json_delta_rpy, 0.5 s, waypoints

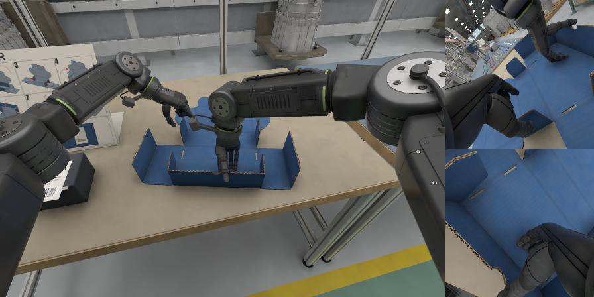R 473 -2 36, -67 -5 -74, 74 7 -67, 73, tips 11 -12 102, 17 73 106, 3 75 105, -11 73 102, -23 75 92. L 638 126 81, 1 -14 -99, -6 99 -14, 33, tips 13 -15 104, 13 -83 106, 5 -37 62, -8 -33 55, -18 -32 50. Base. Head 0 45. Camera 130 0 474, 71 0 -70, 0 -100 0

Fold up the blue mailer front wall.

{"right": {"position": {"x": -0.6, "y": -0.9, "z": -13.5}, "rotation": {"roll": -0.4, "pitch": -0.1, "yaw": 0.0}, "grip": 0.72, "thumb": {"thumb_x": 2.7, "thumb_y": 18.7, "thumb_z": 3.6}, "index": {"index_x": 0.6, "index_y": 2.6, "index_z": -0.1}, "middle": {"middle_x": 0.0, "middle_y": 1.0, "middle_z": 0.4}, "ring": {"ring_x": 0.0, "ring_y": -0.2, "ring_z": 0.0}, "little": {"little_x": 0.0, "little_y": 0.1, "little_z": 0.0}}, "left": {"position": {"x": 14.5, "y": -0.9, "z": -11.2}, "rotation": {"roll": 0.1, "pitch": 0.0, "yaw": 0.0}, "grip": 0.39, "thumb": {"thumb_x": 0.0, "thumb_y": -1.2, "thumb_z": 0.0}, "index": {"index_x": 0.0, "index_y": -1.7, "index_z": -0.6}, "middle": {"middle_x": 0.4, "middle_y": 0.1, "middle_z": -0.1}, "ring": {"ring_x": 0.0, "ring_y": -0.1, "ring_z": 0.0}, "little": {"little_x": 0.1, "little_y": -0.3, "little_z": 0.6}}, "base": {"forward": 0.1, "left": 0.2, "turn_left": 0.0}}
